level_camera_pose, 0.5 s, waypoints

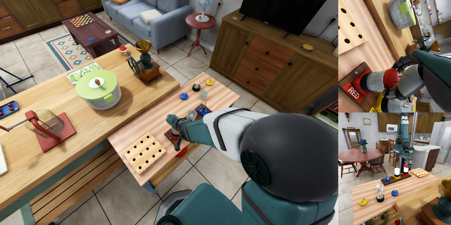R 39 670 355, 24 93 28, -70 -3 71, 48, tips 14 16 124, 24 79 126, 6 80 125. Base. Head 50 57. Camera 805, 0 84 54, 100 0 0
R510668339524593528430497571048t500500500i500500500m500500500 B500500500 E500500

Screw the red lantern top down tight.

R510668339470595506509497600034t502506500i500496500m500495500
